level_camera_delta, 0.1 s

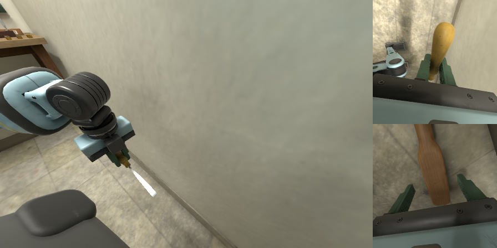R 266 866 -171, -1 100 0, 89 1 46, 90. L -192 321 209, 0 100 0, 64 0 77, 19. Base. Head 29 41. Camera 955, 0 66 75, 100 0 0

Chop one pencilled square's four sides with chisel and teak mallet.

R500506501500499500494 L500500500500500500481 B500500500 E500500
